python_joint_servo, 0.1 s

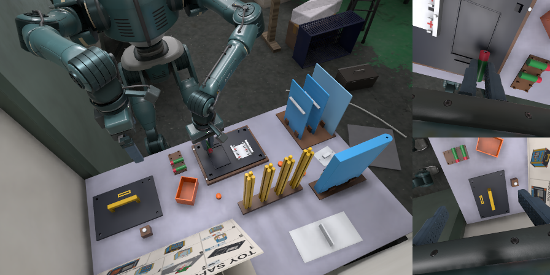R joints 113 7 -111 40 -62 96 -59, 604 -109 303, 0 0 -100, 100 0 0, 110. L joints 91 17 -108 73 97 -74 61, 535 80 67, -1 0 -100, 13 -99 0, 13. Torso joints 363. Base. Camera 998 -7 768, -57 11 -81, 32 94 -10
right.servo_j([1.966, 0.119, -1.936, 0.703, -1.081, 1.673, -1.037])
right.gripper.move(0.110)
left.servo_j([1.589, 0.303, -1.879, 1.268, 1.687, -1.290, 1.072])
left.gripper.move(0.013)
torso.move(0.363)
base.move(0.000, 0.000, 0.000)

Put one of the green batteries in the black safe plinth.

right.servo_j([1.966, 0.117, -1.936, 0.698, -1.081, 1.675, -1.039])
left.servo_j([1.607, 0.339, -1.903, 1.253, 1.716, -1.279, 1.310])
left.gripper.move(0.009)
torso.move(0.362)
